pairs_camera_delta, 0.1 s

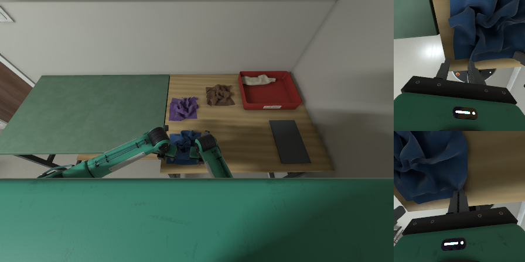R 12 157 822, -12 49 86, 99 9 9, 2. L -150 135 794, -1 50 86, 97 22 -12, 42. Base. Head 0 60. Camera 817, 0 -50 -87

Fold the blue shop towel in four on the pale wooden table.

R: position x=+5 y=-2 z=-1 rotation rx=-0.1 ry=-2.1 rz=+0.1 grip=-2 | L: position x=+9 y=+7 z=+12 rotation rx=-0.1 ry=-4.3 rz=-7.0 | base forward=+0 left=+0 turn_left=+0.0 | head pan=+0.1 tilt=+0.0
